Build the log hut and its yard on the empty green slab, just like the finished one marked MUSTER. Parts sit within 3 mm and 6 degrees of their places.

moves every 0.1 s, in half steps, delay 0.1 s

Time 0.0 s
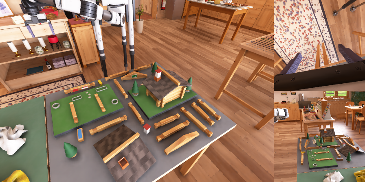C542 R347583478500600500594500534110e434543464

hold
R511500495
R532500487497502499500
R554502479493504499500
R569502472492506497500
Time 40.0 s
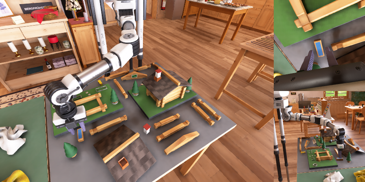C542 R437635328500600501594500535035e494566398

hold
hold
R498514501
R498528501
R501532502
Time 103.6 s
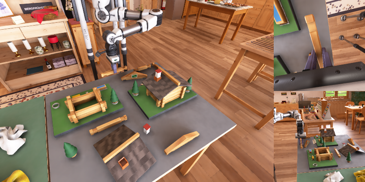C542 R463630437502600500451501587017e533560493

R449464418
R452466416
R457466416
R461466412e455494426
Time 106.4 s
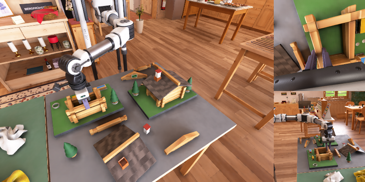C542 R441625357501600500451500587017e487561434

hold
hold
hold
hold
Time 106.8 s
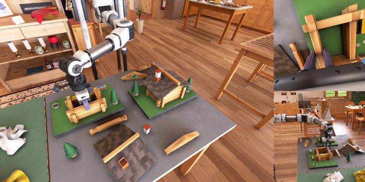C542 R441626357501600500451500587029e487562434

hold
hold
R500470500
R503440496
R519436489
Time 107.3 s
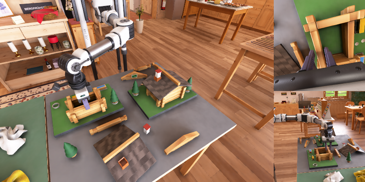C542 R441622357501600500451500587030e487561434

R536454479
R563478464
R578502455500502500500
R574536459
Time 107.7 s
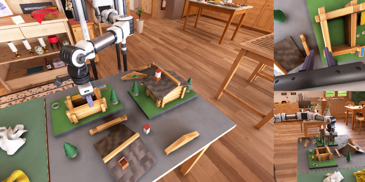C542 R452614351501600501452500587030e487556434

R560564468
R551576472
R544572475
R533558480
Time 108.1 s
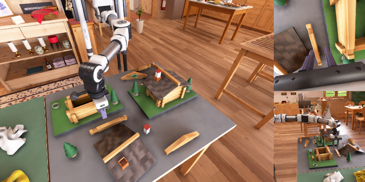C542 R464627344500600501452499588030e483562432

R523544487
R512524492
hold
hold
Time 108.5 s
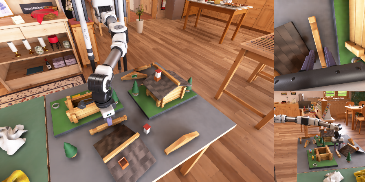C542 R468635342500600501452499588030e479567430

hold
R500500500500502500500
R500504500
R500518500
R498534501
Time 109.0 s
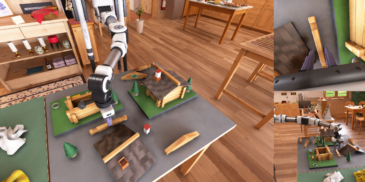C542 R468635342500600501453500588030e479567430

R498538501
R500532500
R500518500
R500506500
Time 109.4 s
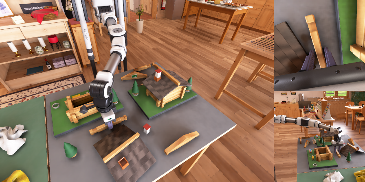C542 R468643342500600501453499588030e477570430

hold
R500500500500500500470
hold
hold
hold
